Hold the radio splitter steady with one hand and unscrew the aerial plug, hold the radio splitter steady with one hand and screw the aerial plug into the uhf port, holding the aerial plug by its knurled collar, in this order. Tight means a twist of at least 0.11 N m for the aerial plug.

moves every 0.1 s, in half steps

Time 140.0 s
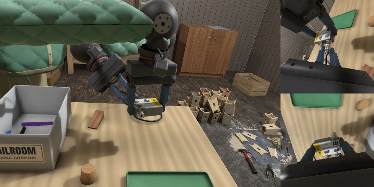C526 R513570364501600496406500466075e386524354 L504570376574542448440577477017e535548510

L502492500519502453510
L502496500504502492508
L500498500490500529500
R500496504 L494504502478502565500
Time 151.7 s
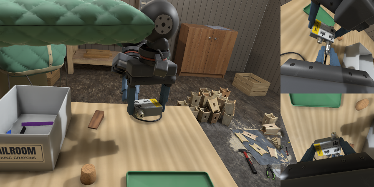C526 R513570364500600496406499466075e386524354 L502571375509565425408476468017e537573529

L506496502539500394500
L506494502539500390500
L508492504537500392500
L506490504536500400500
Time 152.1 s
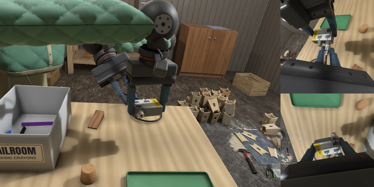C526 R513570364501600496406500467075e386524354 L503570376562554443423558472017e536550513

L504490502529500426500
L504492502519500451500
L504494504509500477500
L502494504502500494500
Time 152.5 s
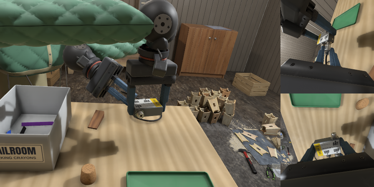C526 R513570364501600497405500468075e386525354 L504569376580534450453587483017e533539505

L502496502
R498500502 L502496502
L502496502498500504510
L502496502493500518508
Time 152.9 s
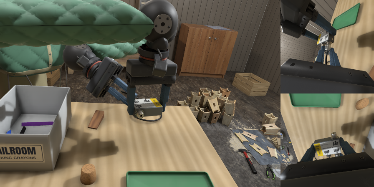C526 R513570364501600497405500468075e386525354 L504569376579535450451585482020e533539505

L500498502488500535500
R498496504 L496504500478502565500
L494504500468502590500e514598559
L492504502463500606500
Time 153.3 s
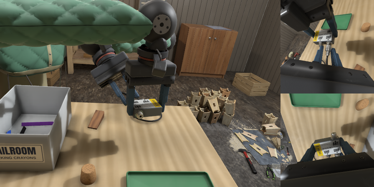C526 R513570364501600496406500467075e386524354 L503570376553561441416545470025e536551514

R500496502 L490502499461500612500
L490500497459502610500
L490498497459502610500
L490494499459502610500
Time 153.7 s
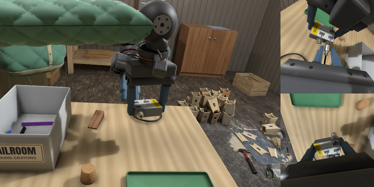C526 R513570364501600496406500466075e386524354 L502570375499563422413461470025e536574530

L490492499459502612500
L492490500461502610500
R496496500 L494490500464500604500e434642524
L496492500471500580500e437618508
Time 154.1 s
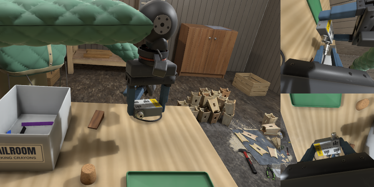C526 R513570364501600496406500466075e386524354 L501569375464525410466407488025e527601540

L496494500481500551485
L498496500493500512500
L496498500508500472500
R498496502 L496498500520500435500
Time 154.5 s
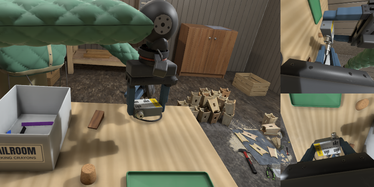C526 R513570364501600496406499466075e386524354 L501569375464525410464407488017e525606541

L498502500530500410500
L502502502534500398500
L502502502537500392500
L504500502539500390500
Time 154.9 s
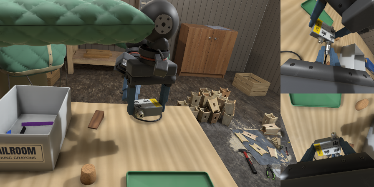C526 R513570364500600496406499466075e386524354 L502570375502563422412465469017e536579533

R498498500 L506498502539500390500
L506496502537500392500
L508494504539500390500
L508492504539500392500
